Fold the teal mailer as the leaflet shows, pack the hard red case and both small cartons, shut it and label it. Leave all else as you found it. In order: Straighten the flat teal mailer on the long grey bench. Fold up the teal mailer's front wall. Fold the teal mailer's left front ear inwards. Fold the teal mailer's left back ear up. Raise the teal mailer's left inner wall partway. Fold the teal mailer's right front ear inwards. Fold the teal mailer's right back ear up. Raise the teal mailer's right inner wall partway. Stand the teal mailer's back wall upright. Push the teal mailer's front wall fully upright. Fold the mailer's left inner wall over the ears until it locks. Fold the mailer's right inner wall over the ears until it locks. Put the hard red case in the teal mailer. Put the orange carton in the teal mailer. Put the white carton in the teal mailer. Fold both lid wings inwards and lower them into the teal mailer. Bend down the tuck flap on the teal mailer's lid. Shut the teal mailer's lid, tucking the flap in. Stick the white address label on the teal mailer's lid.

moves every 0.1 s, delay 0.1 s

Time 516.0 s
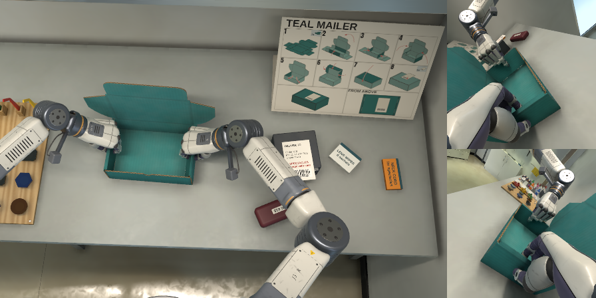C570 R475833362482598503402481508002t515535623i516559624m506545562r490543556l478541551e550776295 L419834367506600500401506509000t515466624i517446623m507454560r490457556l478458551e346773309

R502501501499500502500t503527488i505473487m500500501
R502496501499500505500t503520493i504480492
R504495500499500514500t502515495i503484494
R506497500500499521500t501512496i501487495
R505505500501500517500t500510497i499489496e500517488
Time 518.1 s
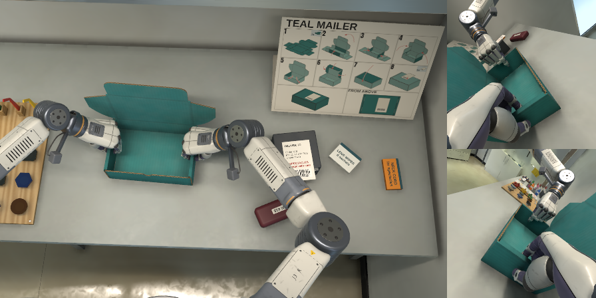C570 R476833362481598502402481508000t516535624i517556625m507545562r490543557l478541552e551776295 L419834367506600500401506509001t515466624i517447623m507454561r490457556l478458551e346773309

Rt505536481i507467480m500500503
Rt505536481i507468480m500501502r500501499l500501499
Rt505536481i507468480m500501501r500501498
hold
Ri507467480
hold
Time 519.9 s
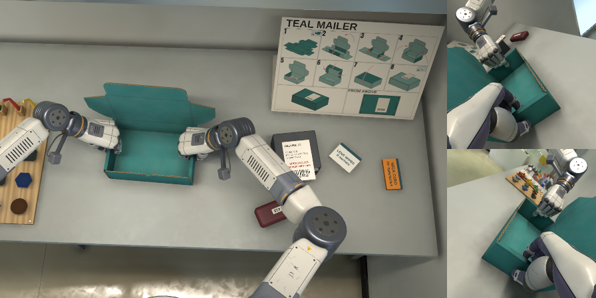C570 R475835362492600503401492509000t516534624i517552624m507545558r490543556l478542551e549773298 L419834367506600501401506509000t515466624i517446624m507454561r490457556l478458551e346773309

R501511500
R501509500
R501509500497500499500
hold
hold
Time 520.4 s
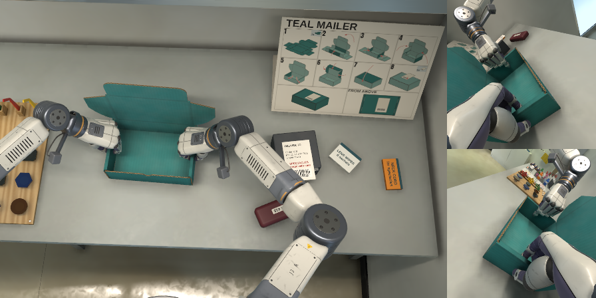C570 R475835362495600502400495509000t515535624i516554624m507546560r490543556l478542551e549773299 L419834367506600501401506509001t515466624i517447623m507454561r490457556l478458551e346773309

R500502503500500500500 L500502503500500500500
hold
hold
hold
hold
R500501501500500500500 L500501501500500500500
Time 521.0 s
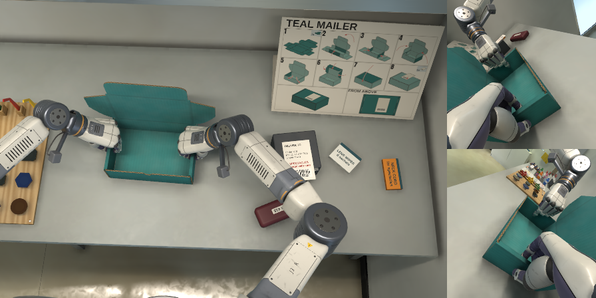C570 R475834363495600502401495509000t515535624i516554624m507545561r490543556l478542551e549772299 L419834368506600501401506509000t516466624i517446624m507455562r490457556l478458551e346773309

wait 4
Rt501509497i501493497m500500501 L500501500t500491498i501506498m500500501
Rt500501500i500499500 Lt500499500i500501500m500500501
Rt500498500i500502500m500500501 Lt500502500i500498500m500500501
Rt500496500i500504500m500500501 Lt500504500i499496500m499500500
R500501500t500495500i499506500m500500502r500499502l500499501 Li500497500m500500499
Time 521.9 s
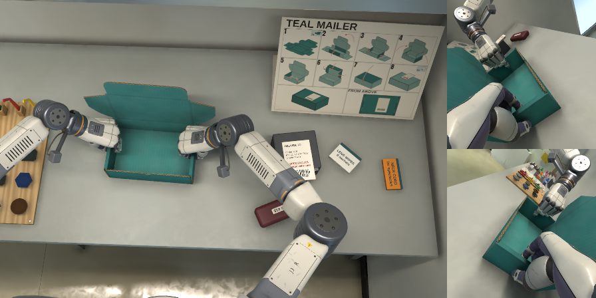C570 R475834363495600502401495509002t515533625i516555625m507545562r490543556l478542551e549772299 L419834368506600501401506509003t516467625i517445624m507455562r490457556l478458551e345773309

Ri499508501m500499505l501498503 Lm501500500
Rt500498500i499506501m499498510r500498506l501498506 Lm501500500
Rm499497511r500500504l500500504
R501500499499500500500t500493499i500508500m499500512r500499503l500500503 L499499500499500500500t500507500i499491501m499501505r500501502l500501501
R502497498497500499500t500493500m500501511r500500502l500500502 L498494499498500500500i499489501r500501504l501502505
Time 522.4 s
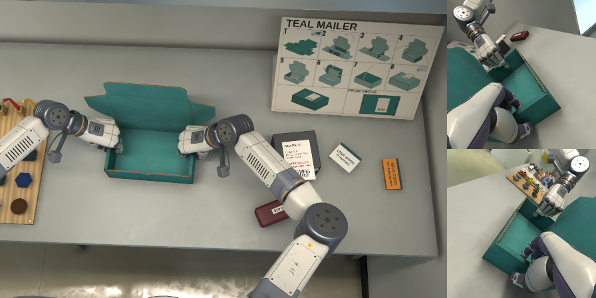C570 R475833363495600503401495509009t515529625i515564625m506542568r490541562l478540556e549772299 L419834368506600501401506509007t516470624i517442624m507454562r490457556l478458551e346773309

R502488498m500503511r500500502 L497484500i499489501m499501509l500502504
R501473498m500503509r500500502 L497470500i499494500m499500508r500502506l501502504
R503461498500501500500t500490500i500509500m500501503r500500502l501500501 L495459499499498500500t500507500i499491500r500500504l500501504
R507458495501503499500t500481500i500519500m500500499 L490453497499494501500m500501503l501501504
R515466490503507498500m500499497 L480454495499487501500m500500501r500500502l500500503e471475489
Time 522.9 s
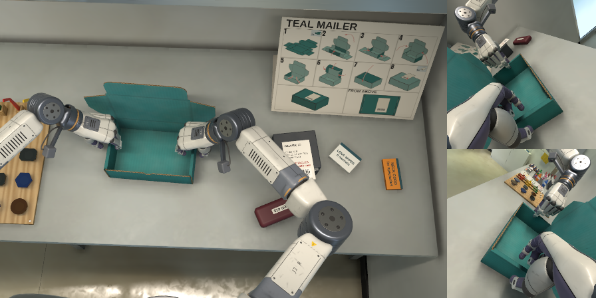C570 R477822362496600500401496510026t515518625i516575625m506545580r490541564l478540558e553766298 L417822367506600499400506507023t515479624i515427625m506456573r490459563l478461557e341767308

R523476483505513496500m500499494r500499501l500499501 L468460493499478502500m500501501r500500502
R531485478506518494500e537479467 L459467491499472502500m500500501
R534492474506520494500e536480462 L455473490499469503500r500501501
R535497473507521494500 L459478490499471502500r500501501
R535501473507521494500 L467484493499477502500
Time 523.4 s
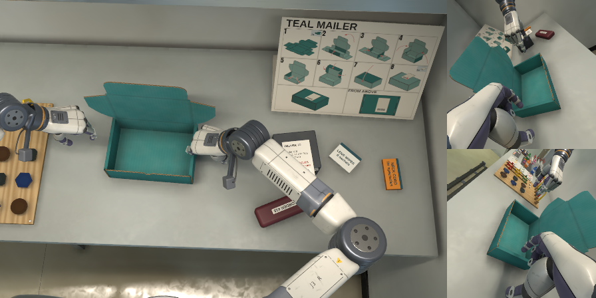C570 R488813354504600509405501531048t515503625i516590625m506543574r490540566l478539560e566758286 L402805364502600499404502471028t515483624i515423625m506456574r490459565l478461559e325757298

R536502474507521493500 L478490496499484501500
R536501475507521493500 L489495499
R536501475507521494500
R535501475507521494500
R536501474507522493500
